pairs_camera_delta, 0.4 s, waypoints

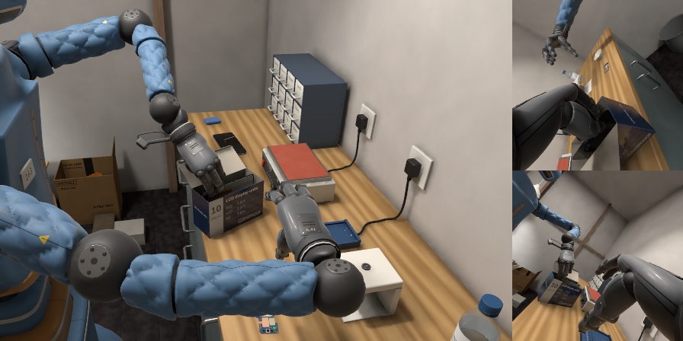R 39 96 724, -20 25 95, -7 -97 24, 88, tips 17 -6 124, 28 99 125, 6 99 125, -17 99 121. L -106 45 984, 32 73 60, -55 -37 75, 0, tips 17 -40 123, 24 -53 124, 6 -53 124, -14 -43 56. Camera 1438, 3 -86 -51

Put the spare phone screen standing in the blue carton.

R: position x=+0 y=+0 z=+0 rotation rx=-0.2 ry=+0.7 rz=+0.2 grip=-1 thumb thumb_x=+0 thumb_y=+0 thumb_z=+0 index index_x=+0 index_y=+0 index_z=+0 middle middle_x=+0 middle_y=+0 middle_z=+0 ring ring_x=+0 ring_y=+0 ring_z=+0 | L: position x=+2 y=+3 z=-1 rotation rx=+0.4 ry=+0.2 rz=-0.4 thumb thumb_x=+2 thumb_y=-17 thumb_z=-7 index index_x=-1 index_y=+11 index_z=-5 middle middle_x=+0 middle_y=+7 middle_z=-3 ring ring_x=+0 ring_y=+0 ring_z=+0
